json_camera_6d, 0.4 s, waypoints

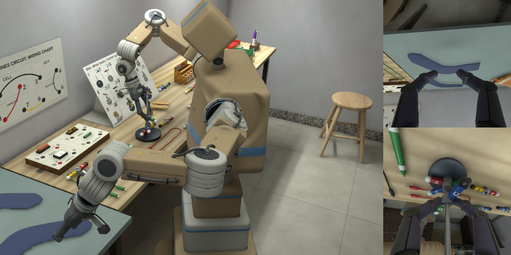R -192 -51 1742, 33 86 39, 24 -48 85, 18, tips 0 -17 145, 0 18 146. L -325 272 1050, -49 62 61, -46 42 -79, 38, tips 0 27 145, 0 -27 146. Base. Camera 910, 3 -87 -49
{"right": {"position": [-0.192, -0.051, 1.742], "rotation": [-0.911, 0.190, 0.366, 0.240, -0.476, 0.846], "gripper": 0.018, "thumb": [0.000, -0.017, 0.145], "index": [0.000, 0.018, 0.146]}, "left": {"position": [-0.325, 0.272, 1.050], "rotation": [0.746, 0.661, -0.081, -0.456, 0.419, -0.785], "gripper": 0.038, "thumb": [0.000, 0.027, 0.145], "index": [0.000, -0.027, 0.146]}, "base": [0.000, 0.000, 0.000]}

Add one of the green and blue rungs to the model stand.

{"right": {"position": [-0.193, -0.030, 1.753], "rotation": [-0.913, 0.185, 0.364, 0.241, -0.474, 0.847], "gripper": 0.004, "thumb": [0.000, 0.004, 0.136], "index": [0.000, -0.016, 0.128]}, "left": {"position": [-0.324, 0.272, 1.050], "rotation": [0.745, 0.662, -0.081, -0.456, 0.417, -0.786], "gripper": 0.038, "thumb": [0.000, 0.028, 0.145], "index": [0.000, -0.028, 0.146]}, "base": [0.000, 0.000, 0.000]}
